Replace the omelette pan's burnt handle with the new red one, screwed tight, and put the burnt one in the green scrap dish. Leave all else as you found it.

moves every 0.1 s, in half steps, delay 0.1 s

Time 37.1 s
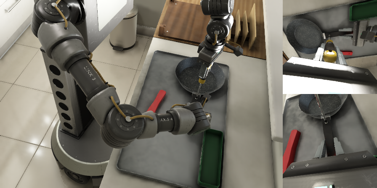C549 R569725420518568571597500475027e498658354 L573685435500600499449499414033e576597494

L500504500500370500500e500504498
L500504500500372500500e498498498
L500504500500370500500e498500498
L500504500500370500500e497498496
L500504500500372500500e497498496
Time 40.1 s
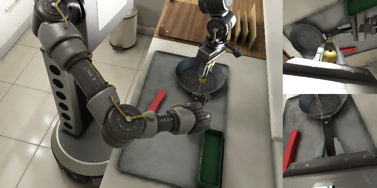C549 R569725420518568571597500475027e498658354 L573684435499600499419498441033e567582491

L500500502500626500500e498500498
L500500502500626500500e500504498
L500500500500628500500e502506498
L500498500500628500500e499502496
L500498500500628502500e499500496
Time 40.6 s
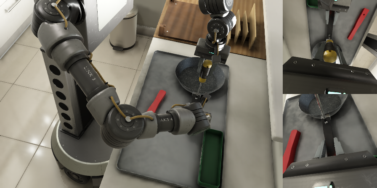C549 R569725420518568571597500475027e498658354 L573684435499600500411499546033e567583491

L500498500500628502500e499502496
L500502500500620500500
L500508500500576500500
L500512500500524500500
L500510500500458500500
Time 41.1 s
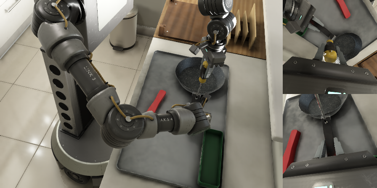C549 R569725420518568571597500475027e498658355 L573685435499600502479498598033e566582490

L500504502500406500500
L500504502500378500500
L500504502500372500500
L498504502500372500500
L498504502500370500500
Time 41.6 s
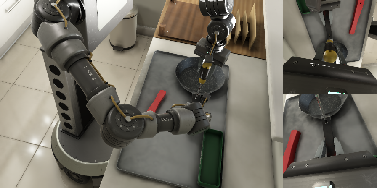C549 R569725420518568571597500475027e498658355 L573685435499600500413499549033e571588491

L500504500500370502500
L500504500500372502500e519528510
L498504500500372502500
L498504500500370500500
L498504500500372500500e509518505
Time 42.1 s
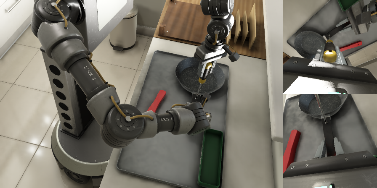C549 R569725420518568571597500475027e498658355 L573685435499600499417499444033e575594494

L500504500500370502500e504508502
L500504500500370502500e500500500
L498504500500370500500e500502498
L498504500500372500500e497498496
L500504500500370500500e497500496
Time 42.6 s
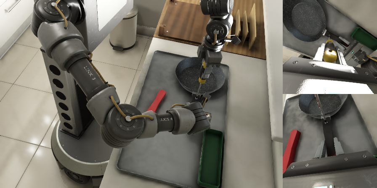C549 R569725420518568571597500475027e498658355 L573685435501600499514499401033e576596494

L500504500500370500500e497500496
L500504500500370500500e497500494
L500504500500372500500e499502496
L500504500500372500500e497500496
L500504500500372500500e499504496
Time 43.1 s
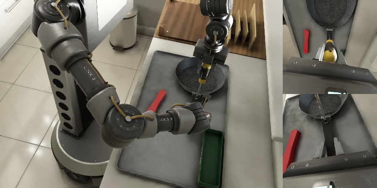C549 R569725420518568571597500475027e498658355 L573685435501600501595499468033e575596493

L500504500500378500500e497498496
L500504500500422500500
L500504500500466500500
hold
hold
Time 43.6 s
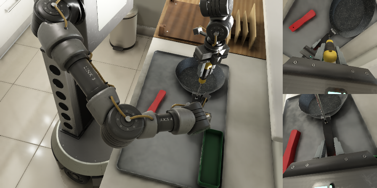C549 R569725420518568571597500475027e498658355 L573685435501600502593499535033e574595492

L500496500
L500490500500508500500
L500490500500550500500
L500494500498594500500e490472503
L498498502498620500500
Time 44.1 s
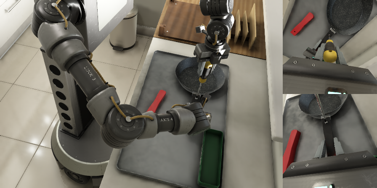C549 R569725420518568571597500475027e498658354 L573684435501600501599499514033e574594492

L498498502500626500500
L500498500500628500500e484470498
L500498500500628500500
L498500502500626500500
L500498500500626500500e480472496
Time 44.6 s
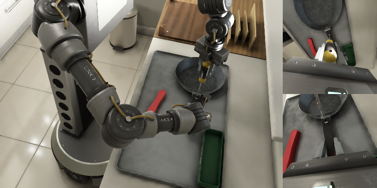C549 R569725420518568571597500475027e498658355 L573684435501600499558499419033e570586492

L500498502500628500500
L500498500500628500500e488484498
L500500502500628500500e502500502
L500500502500628500500e504504502
L502500502500626500500e502502500
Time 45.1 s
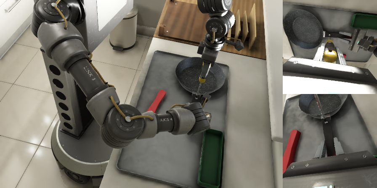C549 R569725420518568571597500475027e498658355 L573684435500600499452499412033e567582491

L500498500500626500500e500500500
L500498500500628500500
L498500500500628502500e498500498
L500500502500628502500e502506498
L500500502500628502500e506510501
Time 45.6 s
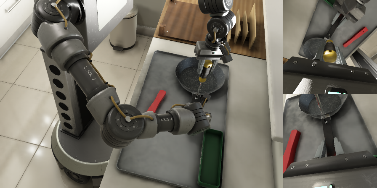C549 R569725419518568571597500475027e498658355 L572684435498600500400498503033e567582491

L502498502500628500500e499502496
L500498500500628500500e497500496
L500498498500626500500e497500496
L500502500500618500500
L500508500500578500500
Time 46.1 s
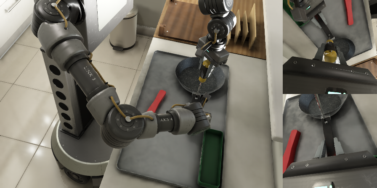C549 R569725420518568571597500475027e498658354 L573684435499600501458498591033e567583490

L500512500500524500500
L500510500500458500500
L500504502500406500500
L500504502500380500500
L500504502500372500500
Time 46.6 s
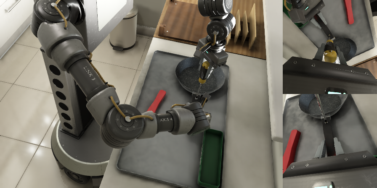C549 R569725420518568571597500475027e498658355 L573685435499600501443498582033e568585490

L500504502500370500500
L498504502500370500500
L500504500500370502500
L500504500500370502500e519530508
L500504500500370500500
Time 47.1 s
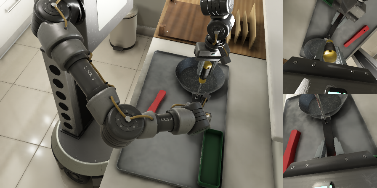C549 R569725420518568571597500475027e498658355 L573685435499600500401499485033e574592493

L498504500500370500500e513524506
L498504500500370500500e509516505
L500504500500372500500e506510503
L500504500500372500500e500502500
L500504500500370500500e500502500
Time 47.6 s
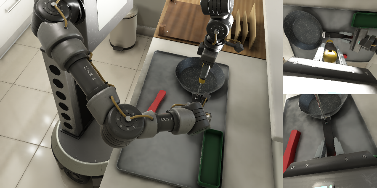C549 R569725420518568571597500475027e498658355 L573685435500600499469499405033e576596494

L498504500500370500500e496496498
L498504500500370500500e499502496
L500504500500372500500e497500496
L500504500500372500500e497498496
L500504500500372500500e499502496
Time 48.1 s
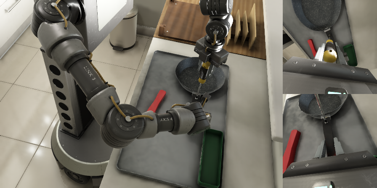C549 R569725420518568571597500475027e498658355 L573685435501600500572499431033e575596493

L500504500500372500500e497498496
L500504500500370500500e499504496
L500504500500380500500e498500498
L500504500500420500500
L500504500500466500500
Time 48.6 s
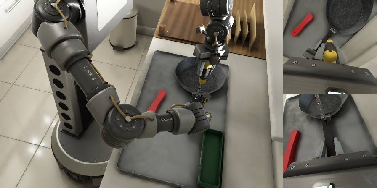C549 R569725420518568571597500475027e498658355 L573685435501600501596499529033e574595492

hold
hold
L500496500
L500490500500508500500
L500490500500548500500
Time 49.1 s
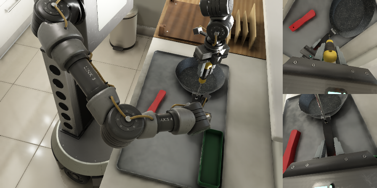C549 R569725420518568571597500475027e498658355 L573685435501600502594499535033e574595492

L500494500500594500500e488470502
L498498502500620500500
L498498502500626500500
L500498500500628500500e486470500
L500498500500628502500
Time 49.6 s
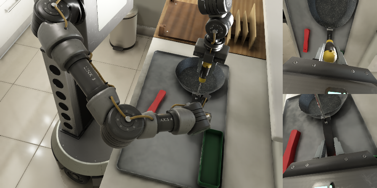C549 R569725420518568571597500475027e498658354 L573684435502600500587499451033e572589492

L498500502500626502500e482470498
L500500500498626500500
L500498500498626500500
L500498500500628500500e490488499
L500498502500628500500e500498502
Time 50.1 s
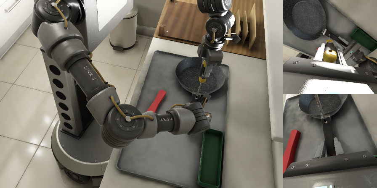C549 R569725420518568571597500475027e498658355 L573684435500600498495498400033e568582492

L500500502500626500500e502502502
L500500502500626500500e502500500
L500500502500628500500e502504500
L500498500500628500500
L500498500500626500500e498500498
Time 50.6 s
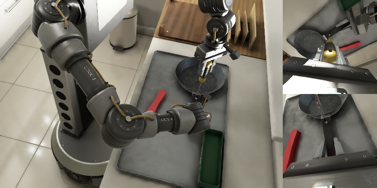C549 R569725420518568571597500475027e498658355 L573684435499600499408499460033e568582492

L500498500500626500500e502504498
L500500502500628502500e504508499
L502500502500626502500e498500498
L500498500500626500500e497500496
L500498500500628500500e499502496
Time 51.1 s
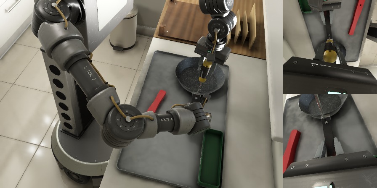C549 R569725420518568571597500475027e498658354 L573684435498600501424498564033e567583491

L500502500500618500500
L500508500500578500500
L500512500500524500500
L500510500500456500500
L500504502500406500500
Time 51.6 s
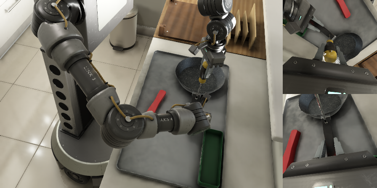C549 R569725420518568571597500475027e498658354 L573685435499600501476498597033e566583489

L500504502500380500500
L500504502500372500500
L500504500500370502500
L498504500500370500500
L498504500500370500500
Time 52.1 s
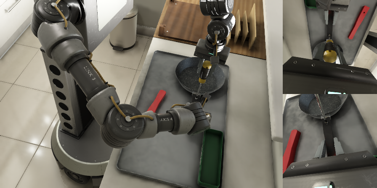C549 R569725420518568571597500475027e498658355 L573685435499600500404499529033e572589492

L498504502500372500500e517524510
L500504502498372502500
L500504500498370502500
L500504500500370502500e510520503
L500504498500370502500e502508498
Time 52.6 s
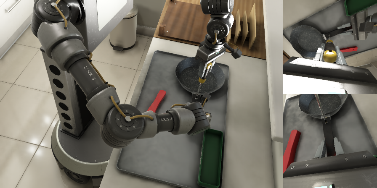C549 R569725420518568571597500475027e498658355 L573685435500600499432499427033e576596494

L498504498500372500500e498498498
L498504500500372500500e501506496
L498504500500372500500e498500498
L500504500500372500500e500504498
L500504500500370500500e497498496
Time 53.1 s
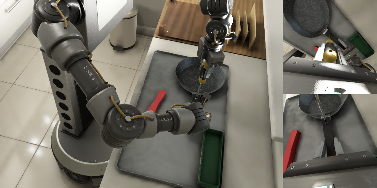C549 R569725420518568571597500475027e498658355 L573685435501600499534499406033e576596494

L500504500500370500500e499502496
L500504500500370500500e497500496
L500504500500370500500e495496495
L500504500500370500500e497500496
L500504500500378500500e497498496
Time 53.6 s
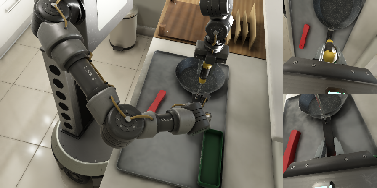C549 R569725420518568571597500475027e498658355 L573685435501600501599499490033e575595493

L500504500500420500500
L500504500500466500500
hold
hold
L500496500
L500490500500506500500
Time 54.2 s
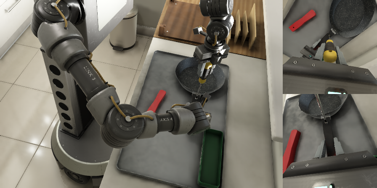C549 R569725420518568571597500475027e498658355 L573685435501600502594499535033e574595492

L500490500500548500500
L500494500500594500500e488472500
L498498502500622500500
L498498502500626500500
L500498500500626500500e486472500
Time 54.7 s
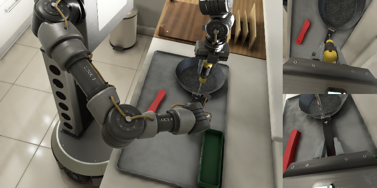C549 R569725420518568571597500475027e498658355 L573683435502600501598499482033e572590492

L500498500500628502500
L498500500500628502500e480468497
L500500500498628500500
L500498502498628500500
L498498502500626500500e492488499
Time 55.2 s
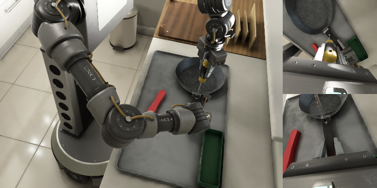C549 R569725420518568571597500475027e498658355 L573684435501600499528499404033e568583492

L500498502500626500500e500498500
L500500500500628500500e502502500
L502500500500626500500e502502500
L500500502500628500500e502504500
L500498502500626500500e502502500
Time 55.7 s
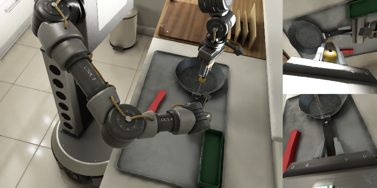C549 R569725420518568571597500475027e498658355 L573683435499600499426499433033e567582492

L500498502500628500500e498500498
L500498500500626502500e498502498
L500500500500626502500e499504496
L500500500500628500500e497500496
L500500500500630500500e497498496
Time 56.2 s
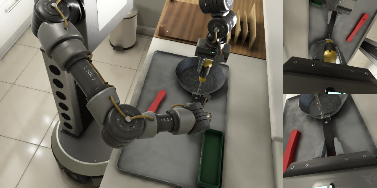C549 R569725420518568571597500475027e498658354 L573683435498600500406498535033e567583491

L500498500500628500500e498500498
L500500500500620500500
L500508500500578500500
L500512500500526500500
L500510500500458500500
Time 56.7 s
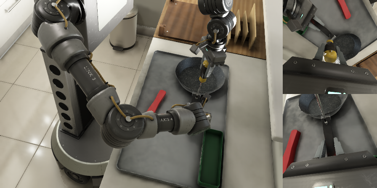C549 R569725420518568571597500475027e498658355 L573684435499600502478498598033e566582490

L500504502500408500500
L500504502500382500500
L500504502500374502500
L500504502500372502500
L498504502500372500500
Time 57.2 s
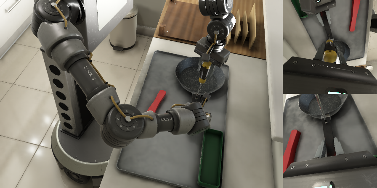C549 R569725420518568571597500475027e498658355 L573685435499600501420499560033e570587491

L498504500500372500500
L498504500500374500500
L500504500500372502500e515524508
L500504500498372502500
L500504500500374502500
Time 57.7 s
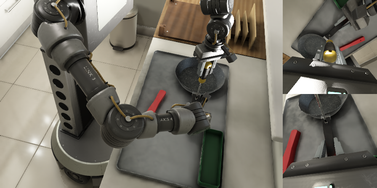C549 R569725420518568571597500475027e498658355 L573685435500600499410499456033e575594494

L498504500500372500500e504510501
L498504500500372500500e500498502
L498502500500372500500e498496500
L500504500500374500500e500504498
L500504498500372500500e499504496
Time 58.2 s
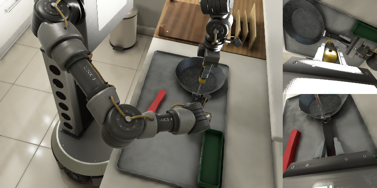C549 R569725420518568571597500475027e498658355 L573685435501600499497499400033e576596494

L500504498500374500500e497498496
L500504500500374500500e498500498
L500504500498374500500e498498498
L500504500498374500500e499502496
L500504500500374500500e498500498
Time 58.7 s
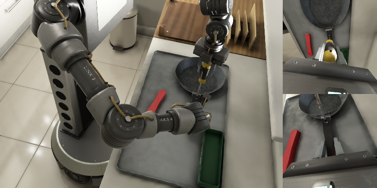C549 R569725420518568571597500475027e498658355 L573685435501600500588499452033e575595493

L500504500500372500500e498500498
L500504500500374500500e500504498
L500504500500380500500
L500504500500422500500
L502504502500468500500
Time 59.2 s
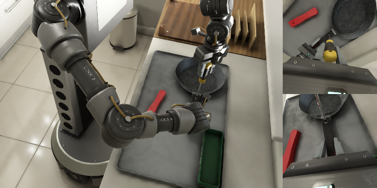C549 R569725420518568571597500475027e498658355 L573685435501600502584498554033e575596492

L502504502500492500500
hold
hold
L500496500
R500500500500500500515 L502486502
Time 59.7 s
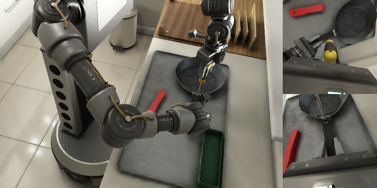C549 R569725420518568571597500475027e498658355 L573685435500600502576499565033e575597492

L505472509500502500500e494466513
L513464522500506500500e495452524
L527468544500512500500e507458543
R500498502 L538478563500516500500e520472561
R503496508 L549490577500520500500e529482574
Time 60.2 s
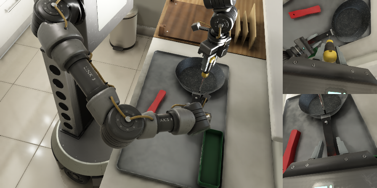C549 R569725419518568571597499475042e498658354 L576679439501600502578498562033e575590497

R506490517 L556494584500522500500e528484578
R506482529498500502500 L557494588500522500500e526486582
R507474537496500501500 L554494585500522500500e520488577
R511472544496500501500 L552494583500522500500
R510476548496500499483 L549494577502520500500
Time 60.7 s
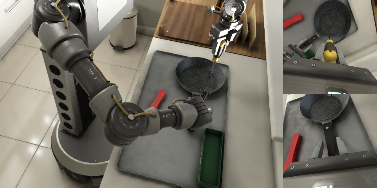C549 R570722425518569570597500475042e501657356 L589677459501600501588499547033e582586517

R510484548498500500500 L539496559502514500500
R511492544 L525498539500510500500
R508496533 L512498520500506500500
R505498521
R503500510
